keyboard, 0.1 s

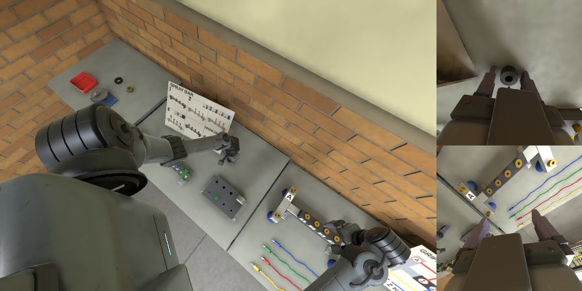R 429 735 -45, 0 100 0, 38 0 -92, 94. L 70 1030 366, 0 100 0, 63 0 -77, 54. Base. Camera 1046, 0 91 40, 100 0 0

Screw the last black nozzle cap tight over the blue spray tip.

L> x28
